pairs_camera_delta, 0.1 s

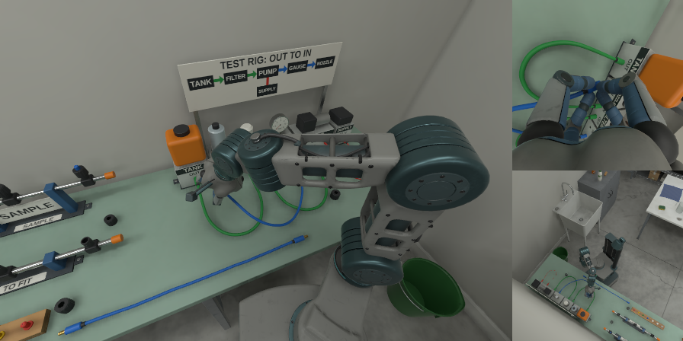R -115 43 633, -30 29 91, 6 -95 32, 10, tips 0 -20 156, 11 0 151, 0 9 151, -20 0 156. Base. Head -4 47. Camera 636, 0 -68 -73

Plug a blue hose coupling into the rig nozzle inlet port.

position x=+18 y=-13 z=+43 rotation rx=+3.5 ry=+5.3 rz=+13.1 grip=-10 thumb thumb_x=+0 thumb_y=+12 thumb_z=-6 index index_x=-6 index_y=+0 index_z=-4 middle middle_x=+0 middle_y=-7 middle_z=-4 ring ring_x=+17 ring_y=+0 ring_z=-9 | base forward=+0 left=+0 turn_left=+0.0
